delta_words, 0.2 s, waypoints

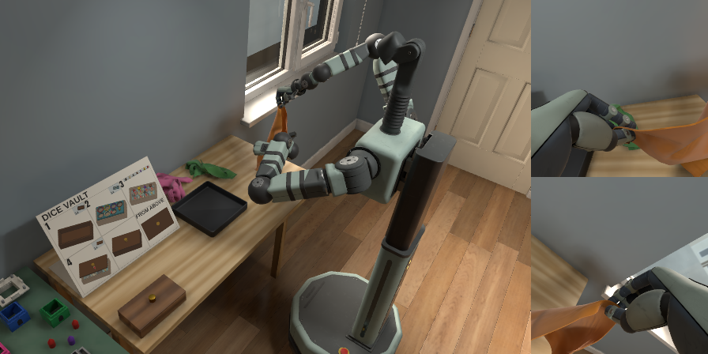R 133 878 1608, -11 99 11, -67 -15 73, 0, tips 14 36 103, 17 48 105, 3 46 105, -11 43 102. L 56 1012 1455, -7 77 63, 96 22 -16, 0, tips 13 -34 105, 21 -41 105, 2 -37 105, -9 -36 47. Base. Camera 1194, 5 62 79, 100 -8 0

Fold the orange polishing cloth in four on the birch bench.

R right 6 down 7 near 1 ccw 4t501511495i500490496m500496498r500500500 L left 6 up 14 near 11 tipnear 5 cw 5 tipleft 2t501484494i496510496m502506496r500500500
